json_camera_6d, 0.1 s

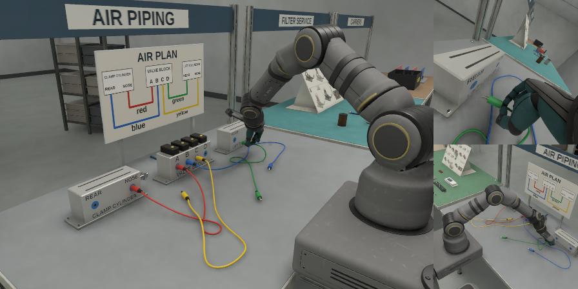R 120 5 1163, -23 84 50, 63 -26 73, 0, tips 14 30 90, 16 45 92, 5 37 53. Base. Camera 450, 1 -94 -35
{"arm": {"position": [0.120, 0.005, 1.163], "rotation": [-0.738, -0.484, 0.470, 0.634, -0.261, 0.728], "gripper": 0.000, "thumb": [0.014, 0.030, 0.090], "index": [0.016, 0.045, 0.092], "middle": [0.005, 0.037, 0.053]}, "base": [0.000, 0.000, 0.000]}

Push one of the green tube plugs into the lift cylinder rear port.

{"arm": {"position": [0.112, 0.005, 1.171], "rotation": [-0.730, -0.488, 0.478, 0.645, -0.261, 0.718], "gripper": 0.001, "thumb": [0.016, 0.039, 0.086], "index": [0.018, 0.037, 0.087], "middle": [0.005, 0.038, 0.053]}, "base": [0.000, 0.000, 0.000]}
